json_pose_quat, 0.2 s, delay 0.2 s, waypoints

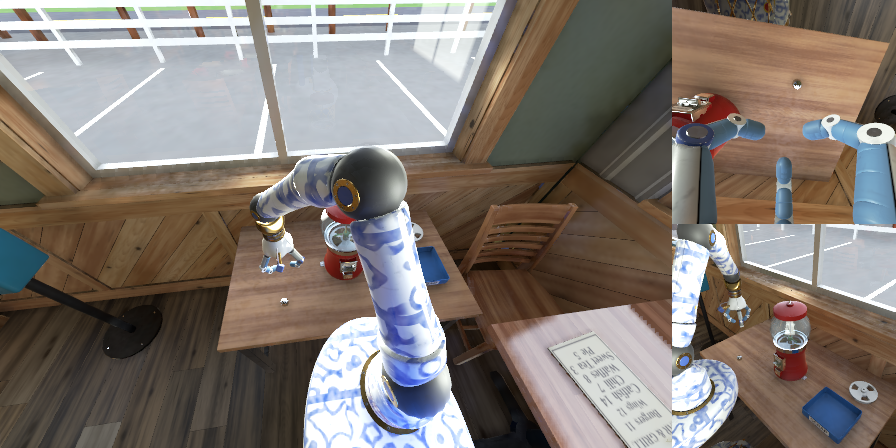R 421 263 253, 0 0 -100, 37 93 0, 45, tips 0 -31 132, 27 15 132, -27 16 132. Base. Head -7 49. Camera 18 142 883, 66 -8 -75, -12 -99 0
{"arm": {"position": [0.421, 0.263, 0.253], "rotation": [0.002, -0.190, -0.982, -0.001], "gripper": 0.045, "thumb": [0.000, -0.031, 0.132], "index": [0.027, 0.015, 0.132], "middle": [-0.027, 0.016, 0.132]}, "base": [0.000, 0.000, 0.000], "head": [-0.122, 0.849]}

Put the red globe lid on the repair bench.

{"arm": {"position": [0.437, 0.231, 0.303], "rotation": [0.005, -0.335, -0.942, 0.000], "middle": [-0.027, 0.015, 0.132]}, "base": [0.000, 0.000, -0.001]}
